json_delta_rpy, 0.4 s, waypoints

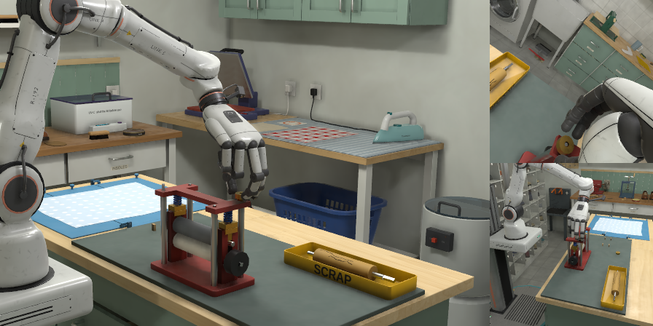R 575 -109 241, -1 1 -100, -4 -100 -1, 37, tips 21 37 177, 34 96 178, 8 96 178, -14 58 93, -31 57 83. Base. Camera -561 -1324 660, 67 71 -21, 73 -68 1

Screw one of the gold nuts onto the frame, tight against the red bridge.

{"arm": {"position": {"x": -1.4, "y": -1.0, "z": 1.5}, "rotation": {"roll": -0.4, "pitch": -0.7, "yaw": 42.0}, "thumb": {"thumb_x": -0.4, "thumb_y": -0.2, "thumb_z": 0.0}, "index": {"index_x": 0.0, "index_y": -0.1, "index_z": 0.0}, "middle": {"middle_x": 0.0, "middle_y": 0.1, "middle_z": 0.0}, "ring": {"ring_x": 0.0, "ring_y": -0.5, "ring_z": 0.6}, "little": {"little_x": 1.0, "little_y": -1.3, "little_z": 0.4}}, "base": {"forward": 0.0, "left": 0.1, "turn_left": 0.0}}
